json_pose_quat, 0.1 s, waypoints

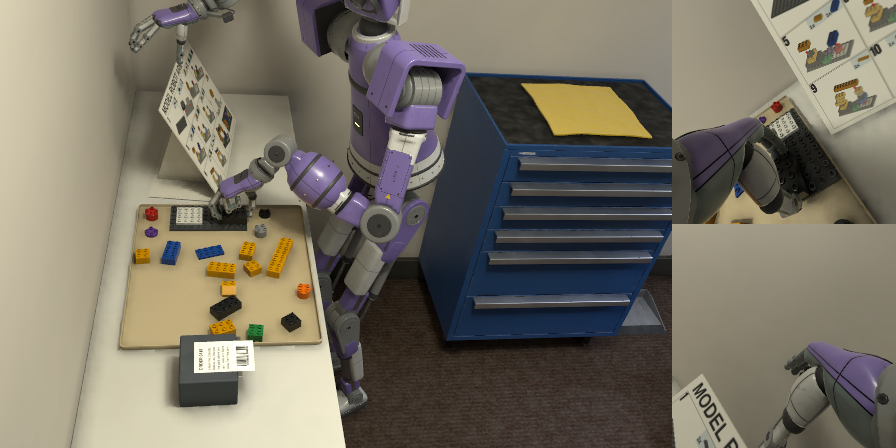R 475 -274 1206, 39 0 -92, 92 0 39, 96, tips 15 -12 123, 21 106 124, 4 106 125, -13 107 122. L 381 16 897, 0 1 -100, -95 31 0, 59, tips 15 -10 124, 23 -84 125, 6 -84 125, -10 -42 56. Base. Camera 905 1318 1990, -42 -66 -62, -88 46 11
{"right": {"position": [0.475, -0.274, 1.206], "rotation": [0.140, 0.693, 0.692, 0.144], "gripper": 0.096, "thumb": [0.015, -0.012, 0.123], "index": [0.021, 0.106, 0.124], "middle": [0.004, 0.106, 0.125], "ring": [-0.013, 0.107, 0.122]}, "left": {"position": [0.381, 0.016, 0.897], "rotation": [0.002, -0.586, 0.810, 0.002], "gripper": 0.059, "thumb": [0.015, -0.010, 0.124], "index": [0.023, -0.084, 0.125], "middle": [0.006, -0.084, 0.125], "ring": [-0.010, -0.042, 0.056]}, "base": [0.000, 0.000, 0.000]}

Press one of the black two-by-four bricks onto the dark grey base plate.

{"right": {"position": [0.475, -0.275, 1.206], "rotation": [0.138, 0.693, 0.694, 0.137]}, "left": {"position": [0.381, 0.016, 0.896], "rotation": [0.002, -0.586, 0.810, 0.003], "gripper": 0.045, "thumb": [0.016, -0.025, 0.123], "index": [0.023, -0.075, 0.125], "middle": [0.006, -0.078, 0.124], "ring": [-0.010, -0.041, 0.057]}}
